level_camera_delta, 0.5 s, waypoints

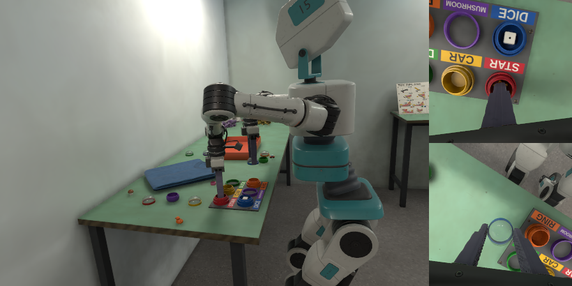R 146 395 1230, 0 100 0, 7 0 -100, 51. L -15 452 989, 0 100 0, -1 0 -100, 0. Base. Camera 485, -2 24 97, 100 9 0

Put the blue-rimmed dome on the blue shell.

R500500500500500500490 L500501499500524500500 B500500500
